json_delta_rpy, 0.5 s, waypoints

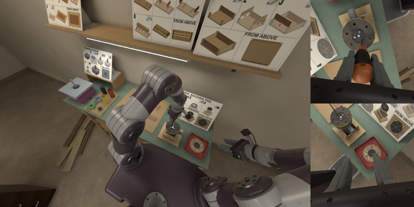R 323 -245 381, 33 47 -82, 82 -58 -1, 44. L 397 62 323, 1 0 -100, -85 53 -1, 33. Base. Camera 9 30 975, 55 25 -79, 42 -91 0

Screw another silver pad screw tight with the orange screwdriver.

{"right": {"position": {"x": 0.0, "y": -0.1, "z": 0.1}, "rotation": {"roll": 0.3, "pitch": -0.2, "yaw": 0.2}}, "left": {"position": {"x": 0.2, "y": 1.7, "z": -1.7}, "rotation": {"roll": 0.6, "pitch": 0.4, "yaw": -65.5}, "grip": 0.00}, "base": {"forward": 0.0, "left": -0.8, "turn_left": 0.0}}
